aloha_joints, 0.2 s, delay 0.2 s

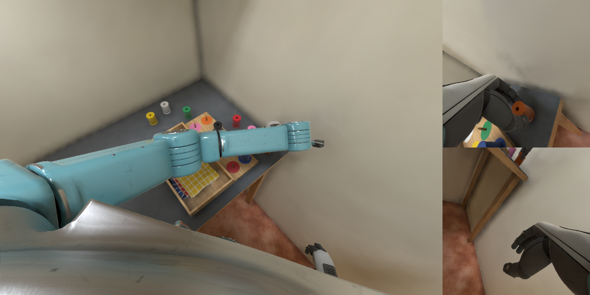R joints 33 55 -121 110 -42 -72 128, 201 -268 663, 10 0 -100, 100 0 10, 34, tips 15 22 125, 21 71 125, 4 71 126. L joints 56 -10 -73 62 8 -90 91, 520 -57 822, 0 0 -100, -91 -42 0, 27, tips 15 -23 124, 21 -65 126, 4 -65 125. Torso joints 325. Base. Camera 128 19 1366, 51 15 -85, 27 -96 0
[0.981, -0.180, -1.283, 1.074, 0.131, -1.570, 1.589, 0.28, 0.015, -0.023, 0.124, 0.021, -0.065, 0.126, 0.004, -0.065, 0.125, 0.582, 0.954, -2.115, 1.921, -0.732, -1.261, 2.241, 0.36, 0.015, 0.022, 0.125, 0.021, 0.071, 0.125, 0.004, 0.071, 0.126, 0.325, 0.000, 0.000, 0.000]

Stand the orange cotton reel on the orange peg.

[1.032, -0.158, -1.329, 1.119, 0.205, -1.602, 1.619, 0.13, 0.016, -0.033, 0.122, 0.021, -0.058, 0.124, 0.005, -0.062, 0.124, 0.582, 0.955, -2.115, 1.922, -0.732, -1.262, 2.240, 0.36, 0.016, 0.022, 0.125, 0.021, 0.071, 0.125, 0.004, 0.071, 0.125, 0.324, 0.000, 0.000, 0.000]
